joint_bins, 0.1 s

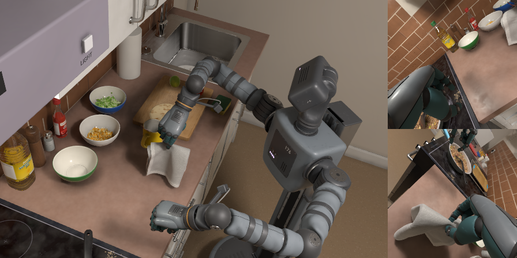R joints 111 63 -86 113 93 -72 5, 447 -180 169, 15 -15 -98, 72 70 0, 0, tips 15 38 123, 17 57 125, 7 45 63, -10 43 56, -22 42 51. L joints 95 38 -72 69 102 -64 -20, 583 112 173, 13 -16 -98, -63 75 -21, 17, tips 15 -24 124, 15 -70 125, 6 -43 74, -10 -40 66, -21 -39 60. Torso joints 700. Camera 868 664 1116, -38 -63 -68, -90 41 12

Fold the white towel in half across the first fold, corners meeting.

128 127 121 129 124 135 130 0 128 128 128 128 128 128 128 128 128 128 128 128 128 128 128 128 128 128 128 128 128 128 45 128 128 128 128 128 128 128 128 128 128 128 128 128 128 128 128
